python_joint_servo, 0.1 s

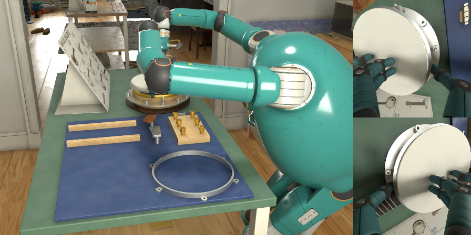R joints 95 89 -51 106 -65 85 135, 489 -251 89, 0 35 -94, 3 94 35, 68, tips 0 -43 143, 12 42 144, -12 42 143. L joints 119 35 -64 88 -82 81 168, 492 -107 89, -1 -35 -94, 3 94 -35, 69, tips 0 44 143, 12 -43 144, -12 -42 143. Torso joints 359. Base. Camera 281 1234 568, 9 -91 -41, -100 -10 0
right.servo_j([1.663, 1.546, -0.885, 1.855, -1.142, 1.479, 2.361])
right.gripper.move(0.068)
right.move_thumb(0.000, -0.043, 0.143)
right.move_index(0.012, 0.042, 0.144)
right.move_middle(-0.012, 0.042, 0.143)
left.servo_j([2.078, 0.613, -1.121, 1.542, -1.437, 1.421, 2.937])
left.gripper.move(0.069)
left.move_thumb(0.000, 0.044, 0.143)
left.move_index(0.012, -0.043, 0.144)
left.move_middle(-0.012, -0.042, 0.143)
torso.move(0.359)
base.move(0.000, 0.000, 0.000)

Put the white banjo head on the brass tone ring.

right.servo_j([1.657, 1.540, -0.888, 1.858, -1.150, 1.470, 2.362])
right.gripper.move(0.053)
right.move_thumb(0.000, -0.034, 0.141)
right.move_middle(-0.012, 0.043, 0.144)
left.servo_j([2.077, 0.601, -1.133, 1.533, -1.444, 1.423, 2.936])
left.gripper.move(0.054)
left.move_thumb(0.000, 0.030, 0.141)
left.move_index(0.012, -0.037, 0.144)
left.move_middle(-0.012, -0.036, 0.144)
